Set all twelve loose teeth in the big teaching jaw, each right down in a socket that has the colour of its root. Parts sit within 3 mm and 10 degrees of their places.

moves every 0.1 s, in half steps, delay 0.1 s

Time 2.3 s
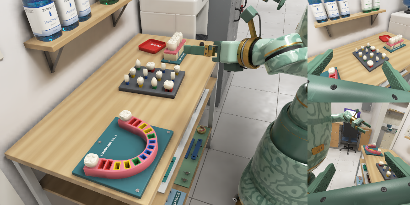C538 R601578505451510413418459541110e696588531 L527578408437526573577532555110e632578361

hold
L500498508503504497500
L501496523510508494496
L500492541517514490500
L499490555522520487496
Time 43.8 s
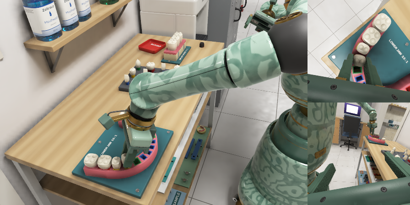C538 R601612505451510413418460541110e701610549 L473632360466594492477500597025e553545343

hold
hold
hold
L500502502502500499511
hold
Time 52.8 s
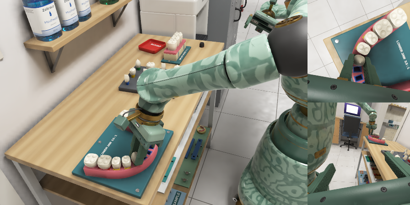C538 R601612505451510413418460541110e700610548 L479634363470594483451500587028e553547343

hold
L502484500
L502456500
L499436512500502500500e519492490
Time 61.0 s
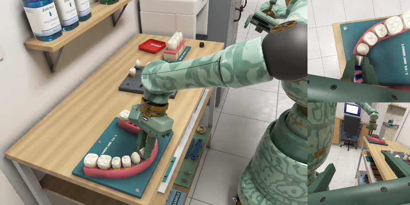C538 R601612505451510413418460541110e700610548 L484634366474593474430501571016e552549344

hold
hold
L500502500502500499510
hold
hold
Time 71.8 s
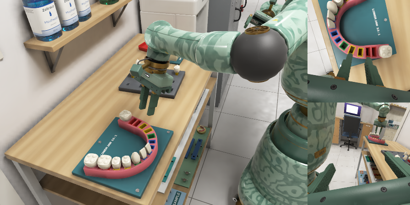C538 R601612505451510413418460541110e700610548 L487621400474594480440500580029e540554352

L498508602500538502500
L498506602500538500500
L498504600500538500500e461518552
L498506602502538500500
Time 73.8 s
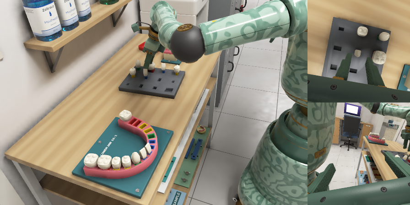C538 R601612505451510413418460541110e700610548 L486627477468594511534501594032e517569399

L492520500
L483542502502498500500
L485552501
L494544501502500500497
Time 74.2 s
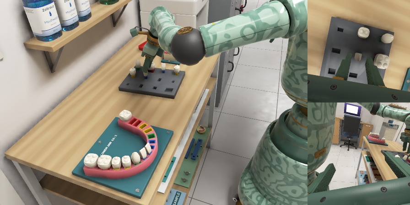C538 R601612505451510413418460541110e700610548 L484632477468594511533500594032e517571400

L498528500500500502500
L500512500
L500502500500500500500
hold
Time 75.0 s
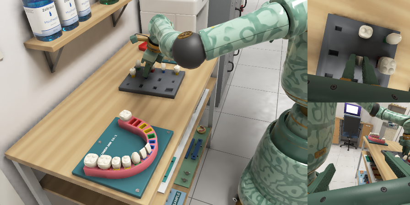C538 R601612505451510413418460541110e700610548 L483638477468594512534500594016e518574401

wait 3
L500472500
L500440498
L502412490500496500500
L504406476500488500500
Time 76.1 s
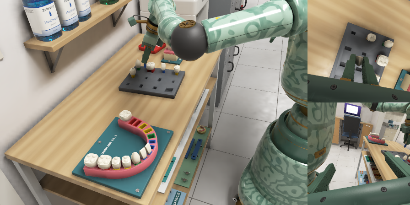C538 R601612506451510413418460541110e700610548 L484617468466594507520500598016e517565393

L506500417499460498500
L506502417498462500500
L508500417500462500500
L508500417500462500500
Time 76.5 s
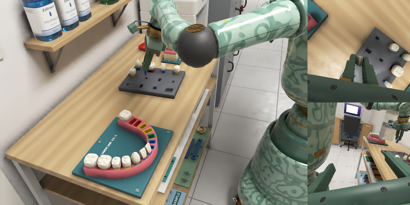C538 R601612505451510413418460541110e700610548 L485617451466594497491500600016e521563381

L506500417500460500500
L506500417500460500500
L507500419499462498500
L509500420499462498500
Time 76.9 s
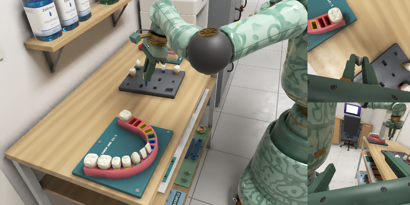C538 R601612505451510413418460541110e700610548 L486617434467594488464499593016e526561371

L507498419500462500500
L508498417500462500500
L510500418500462500500
L509500420500462500500
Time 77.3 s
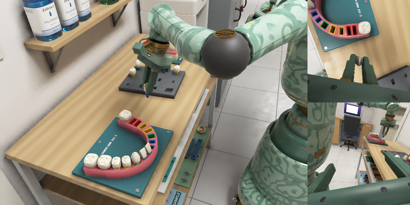C538 R601612505451510413418460541110e700610548 L487617417472594480440499580016e532558361

L509498420500462500500
L510498418500460500500
L508500417498462500500
L509500422499462498500
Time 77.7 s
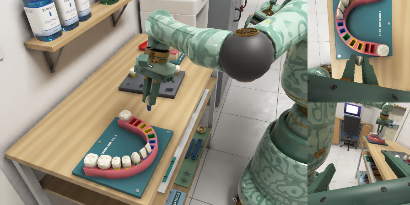C538 R601612505451510413418460541110e700610548 L489617400479594473420499560016e539555353

L508500426500464500500
L508498434500468500500e526496476
L505498452500478500500e523498483
L505498472500486500500
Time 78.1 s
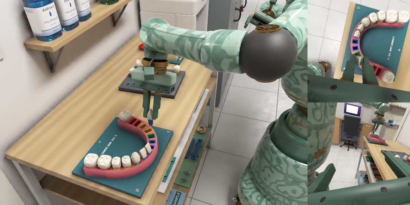C538 R601612505451510413418460541110e700610548 L490617384487594469407500537016e545552348

L503500480500490500500
L502500482500492500500
L501500488500494500500
hold
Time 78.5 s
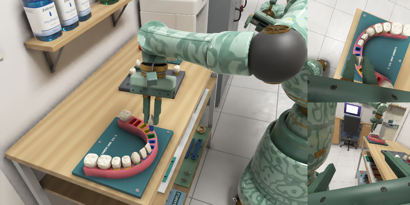C538 R601612505451510413418460541110e700610548 L491617379490594468404500529016e547551346

hold
hold
hold
L497520487500502500500
L493538478
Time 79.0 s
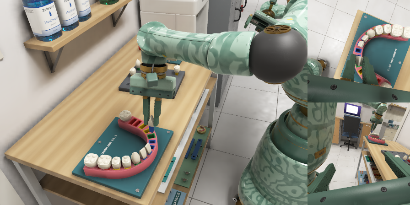C538 R601612505451510413418460541110e700610548 L491617379490594468404499528016e547551346

L493546480498502500500
L497544489
L499540496
L500538500
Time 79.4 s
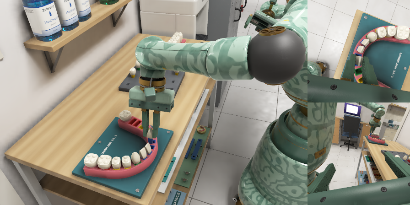C538 R601612505451510413418460541110e700610548 L490626375490594467404500529016e547552347

L500536500
L500534500
L500520500
hold
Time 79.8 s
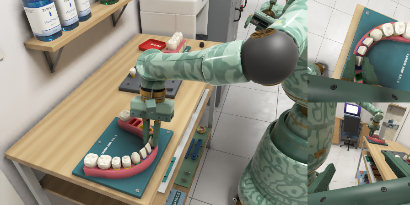C538 R601612505451510413418460541110e700610548 L490633375490594467404500529016e545553348

hold
hold
L502502500502500500510
hold
hold
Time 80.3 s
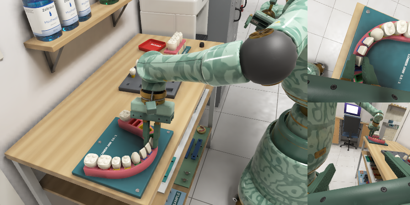C538 R601612505451510413418460541110e700610548 L490634375490594467404500529018e545553348

hold
L502486499
L502460499
L502436511500506500500
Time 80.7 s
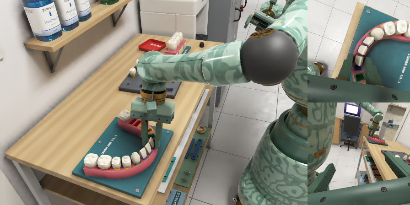C538 R601612505451510413418460541110e700610548 L490633375490594467404500529026e545553348

L505428532498514500500
L507444555499524498500
L508476576500532498500
L510498587500536500500
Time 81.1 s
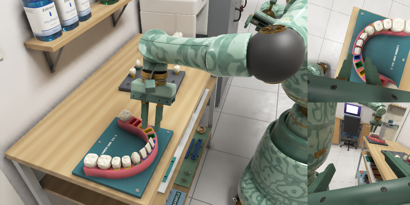C538 R601612505451510413418460541110e700610548 L490621381487594468407500538026e546551347

L509506589500536500500
L509506589500538500500
L511506589500538500500
L511504589500538500500
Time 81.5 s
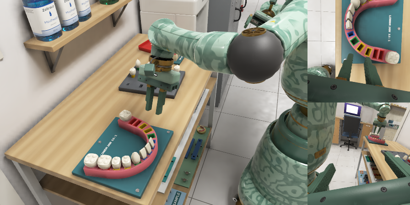C538 R601612505451510413418460541110e700610548 L492621399479594473421500561026e540555352

L511504589500538498500
L511506591500538498503
L511506591502538500500e464514547
L511506589502538500500
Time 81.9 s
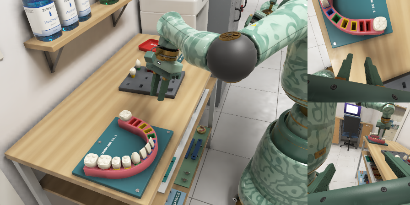C538 R601612505451510413418460541110e700610548 L495622418473594479440501580029e532559361

L511504589500538500500
L513506590500538500500
L511506589500538500500
L513506590500538500500
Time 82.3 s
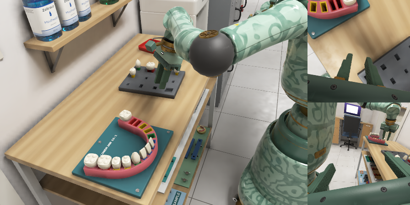C538 R601612505451510413418460541110e700610548 L497624437469594487464501593029e525562372

L513504590502538499500
L513504590502538499500
L512504587500536500500
L513506590500536500500
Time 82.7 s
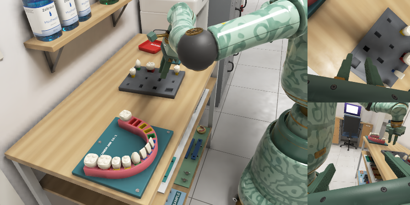C538 R601612505451510413418460541110e700610548 L500625455467594497491501600029e520566385

L513504592502538500500
L513504583502536500503
L513504573502532500500e493500554
L511504558500524500500e494498540
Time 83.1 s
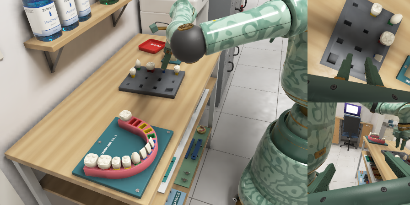C538 R601612505451510413418460541110e700610548 L503626474467594505518501598031e517568398

L507500539500516500500
L504500526500512500500
L503500521502510500500
L504500515
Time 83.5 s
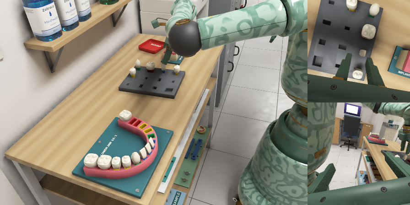C538 R601612505451510413418460541110e700610548 L504627483468594509531501595032e516568406

L502500507
L500498502500502500500
hold
L500500498500500500500
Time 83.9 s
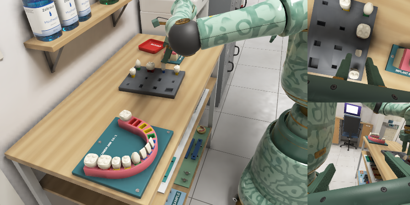C538 R601612505451510413418460541110e700610548 L505627486469594511534500594032e516568407

L500500498
L500502500
L491520502
L483540504502498500500
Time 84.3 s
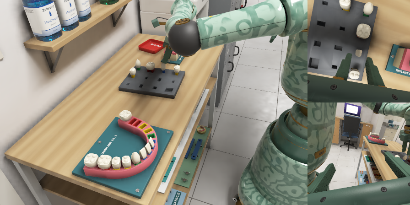C538 R601612505451510413418460541110e700610548 L504627485469594511534500594032e516568407

L485550504
L493544502500500500497
L500528500500500500500
L502512499
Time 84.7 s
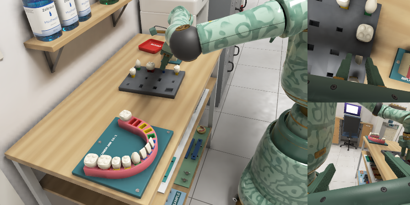C538 R601612505451510413418460541110e700610548 L502636486469594511534500594029e517573408

hold
L500500500
hold
L500498500500500500471
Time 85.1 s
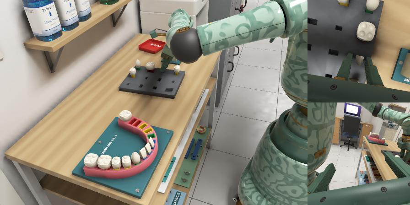C538 R601612505451510413418460541110e700610548 L502638486469594511533500594029e517574408

hold
hold
hold
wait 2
L500472500
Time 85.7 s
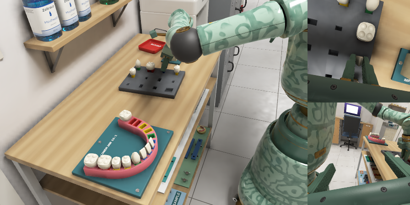C538 R601612505451510413418460541110e700610548 L502638486469594511533500594016e517574408

L500440498
L500414490500496500500
L499406477500488500500
L496428456500476500500
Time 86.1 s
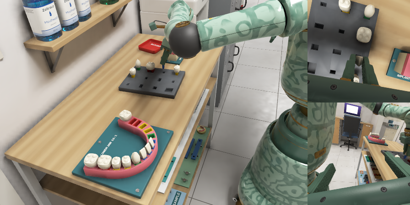C538 R601612505451510413418460541110e700610548 L502627486468594511532500595016e516569407

L493456437500468500500
L491482426499462498500
L490494423499460498500
L492500424500460500500
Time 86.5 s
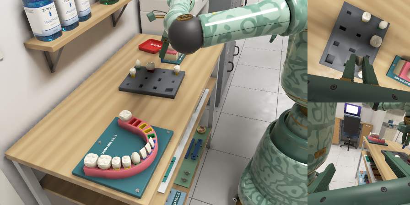C538 R601612505451510413418460541110e700610548 L500617474467594505512499599016e516563399

L492500424500462500500
L492500424500462500500
L493500426498462500500
L493500426498460500500
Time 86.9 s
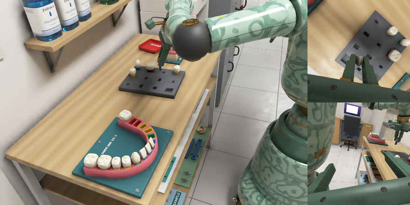C538 R601612505451510413418460541110e700610548 L498617458467594496484499599016e518562388

L493498426500460500500
L491498426500462500500
L494500424500462500500
L493500426500462500500
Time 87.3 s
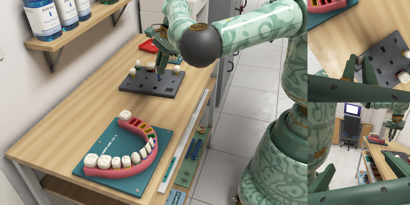C538 R601612505451510413418460541110e700610548 L496617443470594486457499590016e522561378

L493500426498462500500
L493500426498462500500
L493498426500462500500
L494498424500462500500
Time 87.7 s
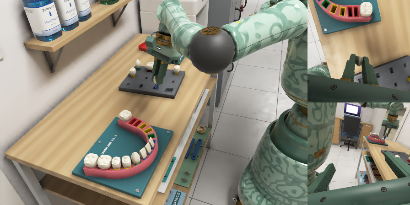C538 R601612505451510413418460541110e700610548 L495617428475594478434500575016e526560369

L495498427500462500500
L495500427500460500500
L495500427500460500500
L495500429500462500500
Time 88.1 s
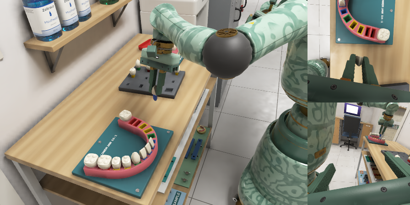C538 R601612505451510413418460541110e700610548 L493617412482594473416499554016e532558361

L495498429500462500500
L495498429500462500500
L495498429500464500500
L496500439500468500500
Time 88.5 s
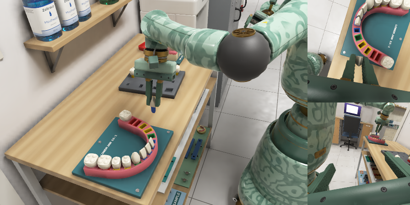C538 R601612505451510413418460541110e700610548 L492617397490594469404499528016e538555355

L498500450500474500500
L498500467498482500500
L497498477498488500500
L498498483500490500500
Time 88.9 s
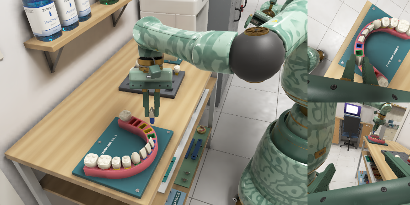C538 R601612505451510413418460541110e700610548 L491617387497594467400500509016e541554351

L500498484500492500500
hold
L501500496500498500500
L500500500
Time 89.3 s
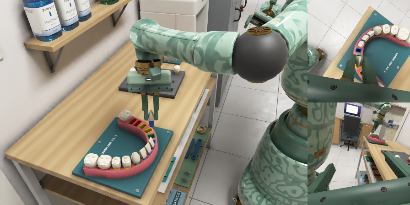C538 R601612505451510413418460541110e700610548 L491617384499594467400500504016e542553351

hold
L500502498
L499518487
L497536477500502500500
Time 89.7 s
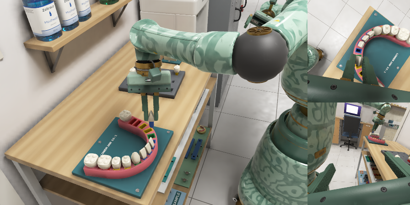C538 R601612505451510413418460541110e700610548 L491618383499594467400500503016e542553351

L497546479
L499544487
L499540496
L500538500
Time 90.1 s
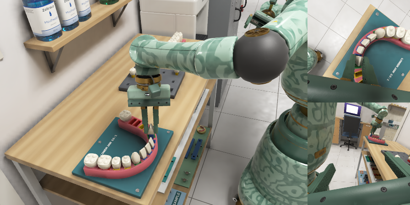C538 R601612505451510413418460541110e700610548 L490627380499594467400500504016e542554350

L500536500
L500532500
L500520500
hold
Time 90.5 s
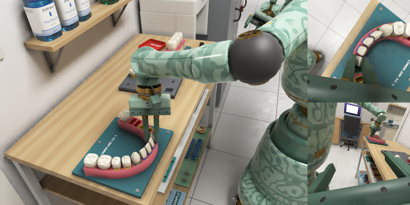C538 R601612505451510413418460541110e700610548 L490634380499594467400500504016e541555352

hold
L500502500500500500510
hold
hold
hold
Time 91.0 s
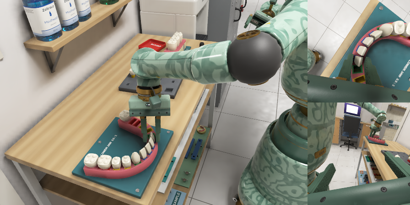C538 R601612505451510413418460541110e700610548 L490634380498594467400500504025e540555352

L502496500
L502470500
L501440502500502500500
L501428521500512500500
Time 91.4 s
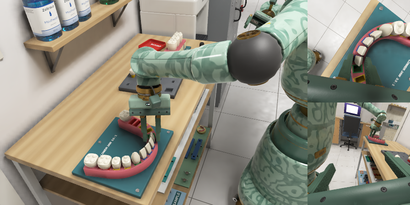C538 R601612505451510413418460541110e700610548 L490632380499594467400500504026e541555351

L501438546500522500503
L499464565500532500500
L498490578500538500503
L499504580500540500500
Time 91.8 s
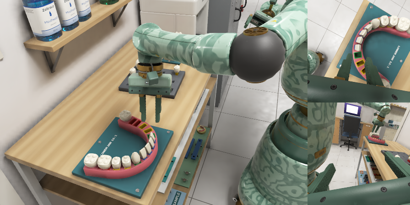C538 R601612505451510413418460541110e700610548 L490620388493594468402500519029e540554352

L499506582500540500500
L499504582500540502500
L499504582500540502504e465510541
L499504582500540500500
